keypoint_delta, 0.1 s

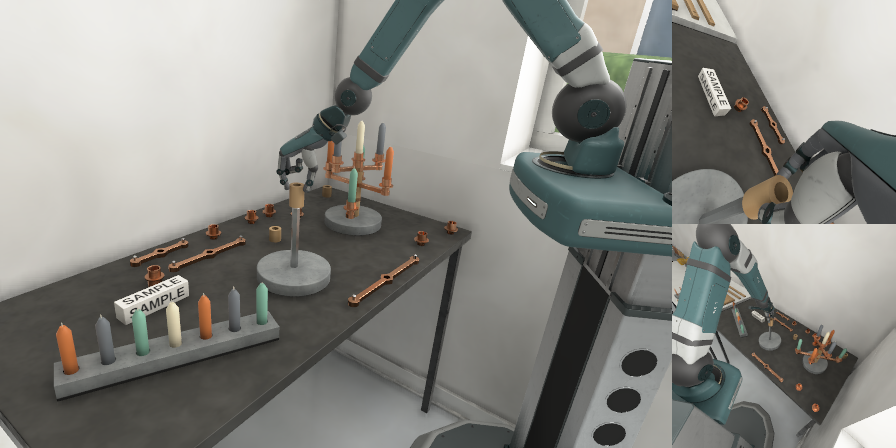R -66 342 984, 2 100 7, -98 0 22, 17, tips 15 25 124, 15 69 126, 6 45 64. Base. Camera 1342, 3 40 92, 100 -7 0

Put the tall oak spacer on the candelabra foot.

R500506500485500503515500497t500506499i501493499m500500500 B500500500
